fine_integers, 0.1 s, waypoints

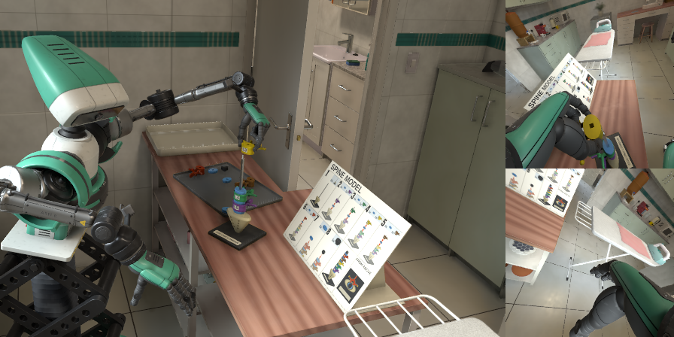R 370 -456 227, 0 0 -100, 100 0 0, 96, tips 15 -12 123, 21 106 124, 4 106 125, -13 107 122, -28 104 102. L 553 202 334, -23 -29 -93, -78 62 0, 27, tips 15 -18 125, 15 -76 125, 6 -45 63, -10 -42 56, -22 -42 51. Base. Camera 495 -1347 958, 5 91 -41, 100 -2 7
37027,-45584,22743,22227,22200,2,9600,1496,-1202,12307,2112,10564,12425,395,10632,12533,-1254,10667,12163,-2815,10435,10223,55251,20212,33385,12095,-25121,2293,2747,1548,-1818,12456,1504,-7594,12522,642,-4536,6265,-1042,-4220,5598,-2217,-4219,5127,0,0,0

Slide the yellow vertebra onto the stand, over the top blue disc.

37002,-45593,22741,22229,22196,3,9600,1492,-1200,12307,2113,10562,12425,393,10631,12533,-1256,10666,12164,-2816,10434,10224,54738,19869,33349,12093,-25114,2288,1164,1813,-3719,12056,1707,-5846,12152,643,-4544,6267,-1064,-4215,5611,-2164,-4172,5145,-2,-11,-2
